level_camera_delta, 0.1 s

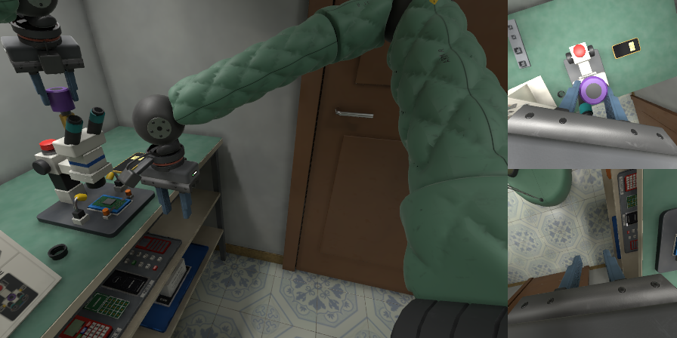R -170 361 417, -1 100 0, -96 -1 27, 40. L -431 146 548, -26 93 24, 72 2 70, 43. Base. Camera 1292, 0 52 85, 100 0 0

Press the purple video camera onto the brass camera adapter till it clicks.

L499505502501500499490 B500500500
